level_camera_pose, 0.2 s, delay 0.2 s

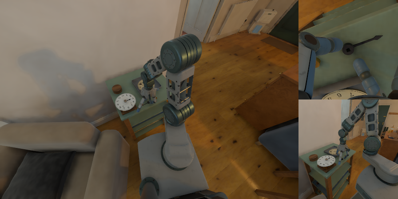R -5 683 450, 0 100 0, -79 0 61, 32, tips 0 -25 157, 124 0 139, 0 26 157, -124 0 138. Base. Camera 713, 0 83 56, 100 0 0
R499671363500600500421500561032t500500500i500500500m500500500r500500500 B500500500

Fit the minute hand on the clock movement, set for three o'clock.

R499673363499600500420499560032i499500500m500501500
